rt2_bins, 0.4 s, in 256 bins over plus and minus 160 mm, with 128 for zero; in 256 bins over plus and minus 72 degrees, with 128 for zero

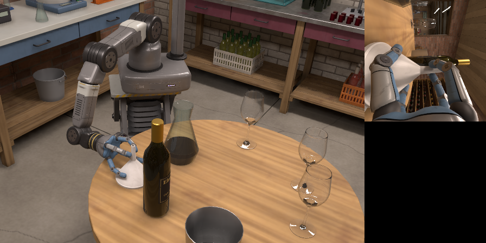R 499 -104 81, 71 70 7, 47 -55 70, 71, tips 0 -63 123, 19 0 124, 0 21 126, -63 0 123. Camera 1496 -189 821, -83 20 -52, 21 98 5

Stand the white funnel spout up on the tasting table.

0 117 117 129 128 128 128 0 128 121 129 170 128 127 128 168 127 122 128 128
